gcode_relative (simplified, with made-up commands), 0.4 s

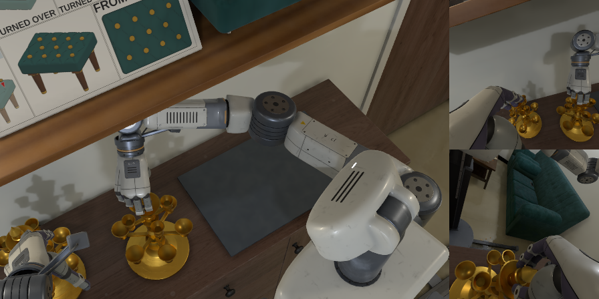R 514 133 299, 0 0 -100, -79 61 -1, 22, tips 15 27 124, 24 64 125, 6 63 125, -10 40 65, -21 39 59. L 400 362 521, 0 -34 -94, -100 0 0, 96, tips 15 12 123, 21 -106 124, 4 -106 125, -13 -107 122, -28 -104 102. Base. Camera -28 391 1351, 41 -39 -83, -68 -73 1

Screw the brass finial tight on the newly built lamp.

T1 G91 G1 X0.9 Y-0.3 Z-1.0 A-0.1 B-0.2 C-43.6 S5.5
T1 M100 (thumb) 0.4 -0.3 -0.1
T1 M100 (index) 0.1 -2.2 -0.6
T1 M100 (middle) 0.2 -1.2 0.3
T1 M100 (ring) 0.0 0.0 -2.6
T1 M100 (little) 0.2 0.0 -1.3
